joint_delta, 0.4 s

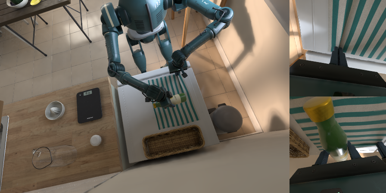R joints 73 15 -55 61 75 -87 128, 611 -52 85, 11 40 -91, -99 2 -11, 55. L joints 91 26 -100 102 89 -81 -112, 426 67 15, -1 1 -100, -14 -99 -1, 3. Torso joints 349. Base. Camera 836 -147 931, -35 -5 -94, 31 94 -16

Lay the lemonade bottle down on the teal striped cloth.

R461486534498523537565490 L500500500501500500501503 B500500500
